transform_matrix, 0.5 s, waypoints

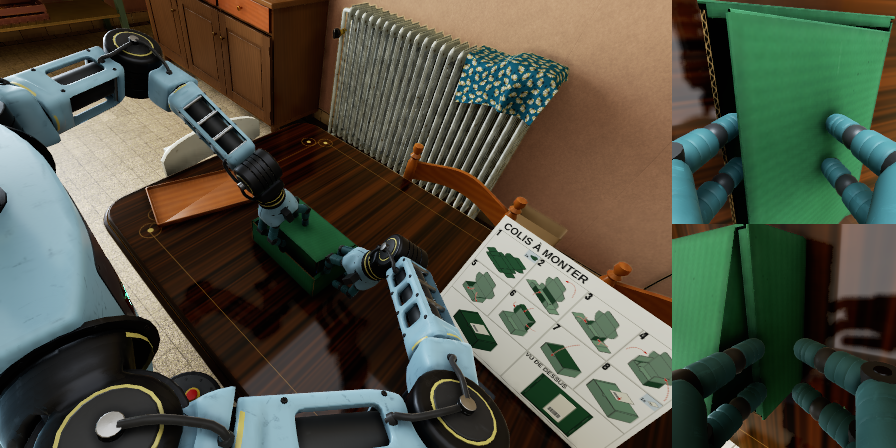R 497 -75 73, -2 56 -83, 3 -83 -56, 19, tips 18 -21 130, 19 15 129, -19 14 129, -19 -21 130. L 477 87 98, 36 2 -93, 93 4 36, 56, tips 19 37 131, 19 -35 131, -19 -35 131, -19 37 131. Base. Camera 125 -350 715, 53 44 -72, 73 -67 13
right matrix: 0.999 0.033 -0.023 0.497 0.040 -0.829 0.557 -0.075 -0.001 -0.558 -0.830 0.073; gripper: 0.019; thumb: 0.018 -0.021 0.130; index: 0.019 0.015 0.129; middle: -0.019 0.014 0.129; ring: -0.019 -0.021 0.130
left matrix: -0.041 0.934 0.355 0.477 0.999 0.038 0.016 0.087 0.001 0.355 -0.935 0.098; gripper: 0.056; thumb: 0.019 0.037 0.131; index: 0.019 -0.035 0.131; middle: -0.019 -0.035 0.131; ring: -0.019 0.037 0.131
base: 0.000 0.000 0.000

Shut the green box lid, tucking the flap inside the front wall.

right matrix: 0.999 0.029 -0.021 0.497 0.035 -0.813 0.582 -0.086 0.000 -0.582 -0.813 0.087; gripper: 0.030; thumb: 0.018 -0.024 0.131; index: 0.019 0.024 0.131; middle: -0.019 0.024 0.131; ring: -0.019 -0.023 0.131
left matrix: -0.048 0.971 0.233 0.475 0.999 0.045 0.017 0.087 0.006 0.234 -0.972 0.096; gripper: 0.042; thumb: 0.019 0.035 0.131; index: 0.019 -0.033 0.131; middle: -0.019 -0.033 0.131; ring: -0.019 0.035 0.131
